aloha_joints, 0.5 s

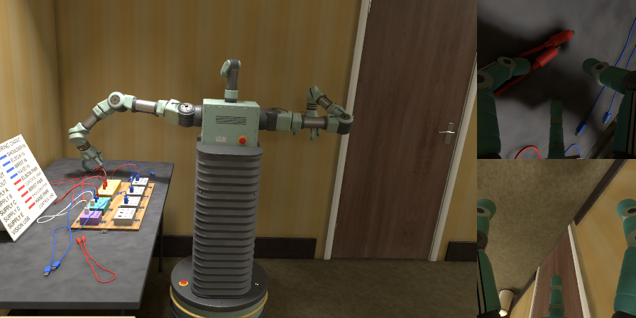R joints 97 100 -68 128 -133 149 150, 232 -473 274, 0 0 -100, 100 0 0, 142, tips 0 -82 147, 71 41 147, -71 41 147. L joints 118 70 132 61 -101 -83 76, 228 704 35, 44 -32 -84, 85 -17 50, 70, tips 0 43 145, 37 -22 145, -37 -22 145. Torso joints 312. Base. Camera -1876 145 719, 96 -10 -27, -9 -99 7
[2.057, 1.218, 2.304, 1.059, -1.756, -1.450, 1.327, 0.49, 0.000, 0.043, 0.145, 0.037, -0.022, 0.145, -0.037, -0.022, 0.145, 1.694, 1.752, -1.186, 2.241, -2.325, 2.605, 2.621, 1.00, 0.000, -0.082, 0.147, 0.071, 0.041, 0.147, -0.071, 0.041, 0.147, 0.312, 0.000, 0.000, 0.000]

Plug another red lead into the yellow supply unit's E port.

[1.966, 1.266, 2.430, 0.923, -1.803, -1.485, 1.424, 0.49, 0.000, 0.043, 0.145, 0.037, -0.021, 0.145, -0.037, -0.021, 0.145, 1.693, 1.752, -1.186, 2.241, -2.326, 2.606, 2.621, 1.00, 0.000, -0.082, 0.147, 0.071, 0.041, 0.147, -0.071, 0.041, 0.147, 0.312, 0.000, 0.000, 0.000]
